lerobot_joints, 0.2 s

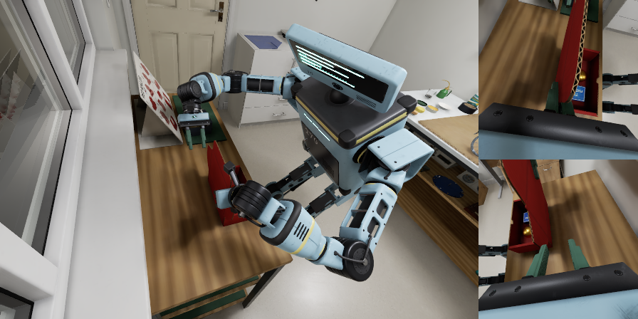R joints 108 39 -66 82 112 -71 -52, 607 -117 152, 3 73 -68, 100 -2 2, 39. L joints 99 35 -48 89 96 -87 -45, 576 123 155, 0 -64 -77, -100 3 -3, 2. Torso joints 320. Base. Camera 775 488 734, -37 -61 -71, -92 37 16
{"right_j1.pos": 107.9, "right_j2.pos": 38.6, "right_j3.pos": -65.8, "right_j4.pos": 82.0, "right_j5.pos": 111.6, "right_j6.pos": -71.0, "right_j7.pos": -52.2, "right_grip.pos": 36, "left_j1.pos": 98.6, "left_j2.pos": 34.9, "left_j3.pos": -48.2, "left_j4.pos": 89.2, "left_j5.pos": 96.4, "left_j6.pos": -86.6, "left_j7.pos": -44.7, "left_grip.pos": 2, "t1.pos": 319.9, "forward.pos": 0.0, "left.pos": 0.0, "turn_left.pos": 0.0}

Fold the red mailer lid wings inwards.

{"right_j1.pos": 106.2, "right_j2.pos": 37.4, "right_j3.pos": -65.1, "right_j4.pos": 81.3, "right_j5.pos": 111.7, "right_j6.pos": -68.6, "right_j7.pos": -53.0, "right_grip.pos": 37, "left_j1.pos": 98.6, "left_j2.pos": 35.0, "left_j3.pos": -48.2, "left_j4.pos": 89.3, "left_j5.pos": 96.4, "left_j6.pos": -86.5, "left_j7.pos": -44.7, "left_grip.pos": 0, "t1.pos": 319.9, "forward.pos": 0.0, "left.pos": 0.0, "turn_left.pos": 0.0}
